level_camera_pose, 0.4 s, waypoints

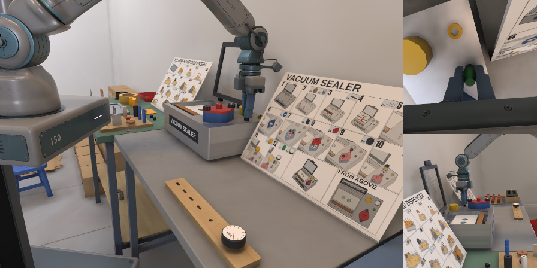R 153 203 817, 2 100 0, 29 0 -96, 16. Camera 337, 1 32 95, 100 -3 0
R538551454502600500529500404016

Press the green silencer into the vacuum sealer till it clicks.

R538551454502600500529500404028
